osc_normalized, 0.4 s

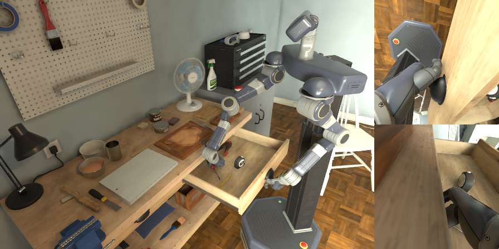R 447 -123 22, 27 -36 -89, -92 -38 -12, 21, tips 15 24 124, 23 62 125, 7 58 126, -9 41 58, -21 41 53. L 144 32 25, 7 -98 -19, 1 -19 98, 0, tips 54 -89 73, 20 -32 108, 6 -36 107, -16 -134 108, -35 -118 92. Camera 663 1082 1057, -5 -86 -51, -99 10 -7

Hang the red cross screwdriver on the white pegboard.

[-0.106, 0.083, 0.003, 0.052, -0.006, -0.443, 0.88, 0.000, 0.000, 0.000, 0.000, 0.000, 0.000, 0.000, 0.000, 0.000, -0.006, 0.005, -0.008, -0.002, 0.005, -0.011, 0.000, 0.000, 0.000, 0.000, 0.000, 0.000, 1.00, 0.000, 0.000, 0.000, -0.002, -0.072, 0.018, -0.009, -0.035, 0.002, 0.000, 0.000, 0.000, 0.000, 0.000, 0.000]
